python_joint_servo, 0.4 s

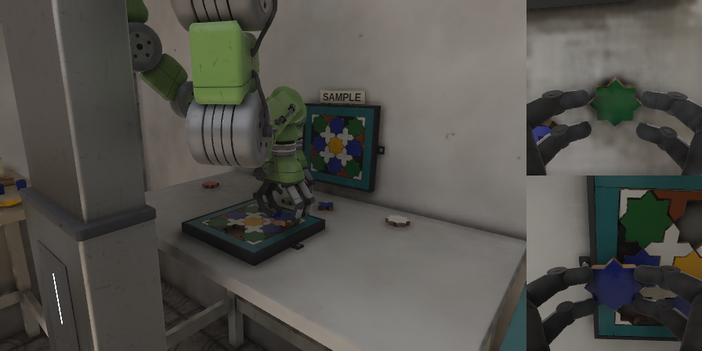R joints -27 -37 28 107 137 122 72, 276 -102 60, 0 -1 -100, -5 100 -1, 37, tips 18 -27 131, 18 26 130, -18 26 130, -18 -26 130. L joints -18 8 27 53 34 -106 -44, 509 58 24, 0 0 -100, 10 100 0, 47, tips 18 32 131, 18 -31 130, -18 -31 131, -18 31 130. Torso joints 844. Base. Camera -309 -590 362, 70 66 -25, 68 -73 -1
right.servo_j([-0.474, -0.637, 0.482, 1.872, 2.394, 2.127, 1.263])
right.gripper.move(0.037)
right.move_thumb(0.018, -0.027, 0.131)
right.move_index(0.018, 0.026, 0.130)
right.move_middle(-0.018, 0.026, 0.130)
right.move_ring(-0.018, -0.026, 0.130)
left.servo_j([-0.315, 0.131, 0.471, 0.926, 0.588, -1.853, -0.766])
left.gripper.move(0.047)
left.move_thumb(0.018, 0.032, 0.131)
left.move_index(0.018, -0.031, 0.130)
left.move_middle(-0.018, -0.031, 0.131)
left.move_ring(-0.018, 0.031, 0.130)
torso.move(0.844)
base.move(0.000, 0.000, 0.000)

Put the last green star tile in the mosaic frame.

right.servo_j([-0.894, -0.568, 0.422, 1.859, 2.410, 2.123, 1.721])
right.gripper.move(0.023)
right.move_thumb(0.018, -0.017, 0.126)
right.move_index(0.018, 0.011, 0.123)
right.move_middle(-0.018, 0.010, 0.123)
right.move_ring(-0.018, -0.011, 0.123)
